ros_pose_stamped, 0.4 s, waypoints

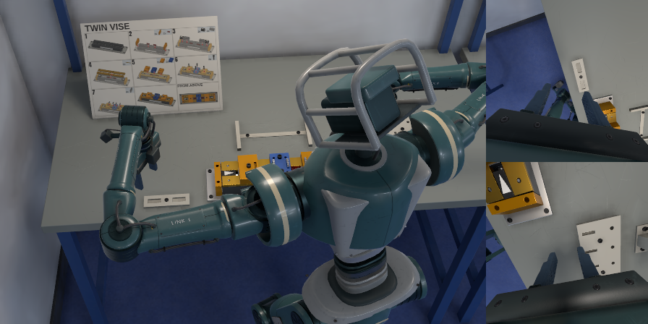R 304 -261 94, -1 1 -100, 94 -34 -1, 39. L 363 414 176, 0 -1 -100, 66 -75 1, 61. Base. Camera -687 597 1409, 60 -26 -75, -41 -91 -1
right_pose: {position: {x: 0.3043, y: -0.2608, z: 0.0940}, orientation: {x: -0.818, y: -0.575, z: 0.000, w: 0.006}}
right_gripper: {position: 0.0393}
left_pose: {position: {x: 0.3630, y: 0.4138, z: 0.1758}, orientation: {x: 0.937, y: 0.350, z: 0.001, w: 0.004}}
left_gripper: {position: 0.0609}
base: {forward: 0.0000, left: 0.0000, turn_left: 0.000}

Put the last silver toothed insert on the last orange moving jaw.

right_pose: {position: {x: 0.3054, y: -0.3691, z: 0.0761}, orientation: {x: -0.821, y: -0.571, z: 0.003, w: 0.001}}
left_pose: {position: {x: 0.3630, y: 0.4139, z: 0.1758}, orientation: {x: 0.937, y: 0.351, z: 0.001, w: 0.003}}
base: {forward: 0.0001, left: 0.0000, turn_left: 0.000}
